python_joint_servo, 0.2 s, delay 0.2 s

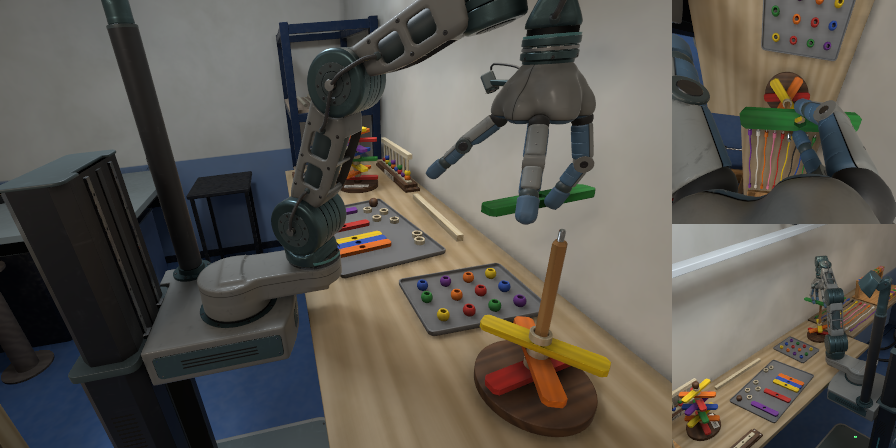R joints 1 40 15 60 -1 106 -2, 506 -237 317, -1 0 -100, 79 -61 0, 139, tips 0 -126 136, 33 0 164, 0 31 163, -126 0 136. Torso joints 590. Base. Camera 177 -643 498, 14 90 -42, 98 -19 -8
arm.servo_j([0.010, 0.690, 0.256, 1.040, -0.010, 1.850, -0.028])
arm.gripper.move(0.139)
arm.move_thumb(0.000, -0.126, 0.136)
arm.move_index(0.033, 0.000, 0.164)
arm.move_middle(0.000, 0.031, 0.163)
arm.move_ring(-0.126, 0.000, 0.136)
torso.move(0.590)
base.move(0.000, 0.000, 0.000)

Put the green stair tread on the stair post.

arm.servo_j([0.247, 0.483, 0.503, 0.676, -0.007, 1.961, -0.062])
arm.gripper.move(0.124)
arm.move_thumb(0.000, -0.126, 0.135)
arm.move_index(0.027, 0.000, 0.163)
arm.move_middle(0.000, 0.025, 0.161)
base.move(0.000, 0.000, 0.001)
